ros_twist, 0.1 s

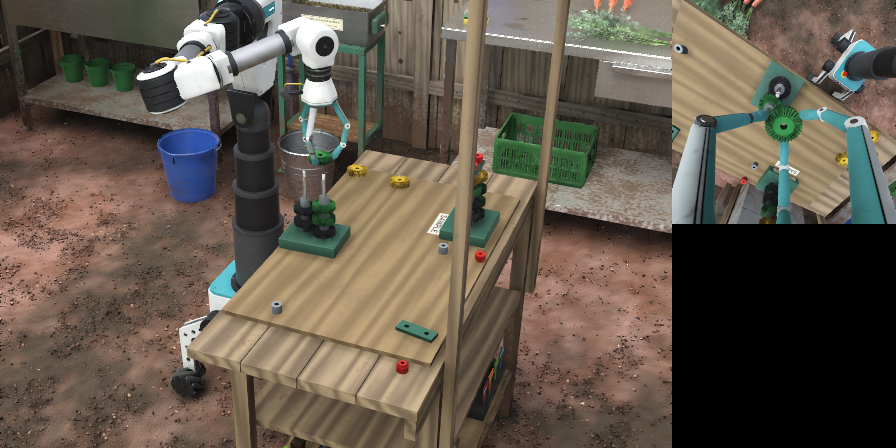R 391 -379 243, 1 0 -100, -4 100 0, 51, tips 0 -32 198, 27 16 199, -27 16 199. Base. Camera 1268 -2302 1290, -34 79 -51, 92 40 0

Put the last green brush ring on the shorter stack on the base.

twist: {linear: {x: -0.057, y: -0.053, z: -0.049}, angular: {x: 0.00, y: 0.00, z: 0.00}}
gripper: {position: 0.036}
thumb: {thumb_x: 0.000, thumb_y: 0.000, thumb_z: 0.000}
index: {index_x: 0.000, index_y: 0.000, index_z: 0.000}
middle: {middle_x: 0.000, middle_y: 0.000, middle_z: 0.000}
cmd_vel: {linear: {x: 0.000, y: 0.000}, angular: {z: 0.00}}
